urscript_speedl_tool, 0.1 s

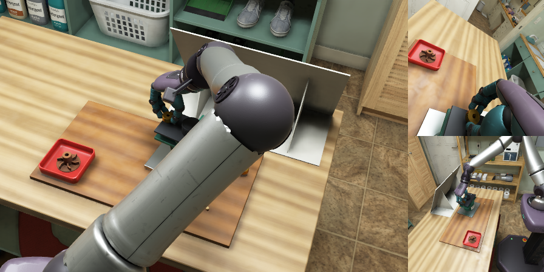R -33 811 810, 1 100 -1, -76 1 65, 18, tips 15 29 124, 24 62 125, 6 62 125, -10 43 56, -22 42 51. Base. Camera 1836, 4 73 68, 100 -6 0

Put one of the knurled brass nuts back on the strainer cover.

speedl(in_tool([-0.006, 0.003, 0.000, -0.03, 0.01, 1.46]), a=5)
rq_move(245)
set_thumb([0.000, 0.000, 0.000])
set_index([0.000, 0.000, 0.000])
set_middle([0.000, 0.000, 0.000])
set_ring([0.000, 0.000, 0.000])
set_little([0.000, 0.000, 0.000])
set_base([0.000, 0.000, 0.00])
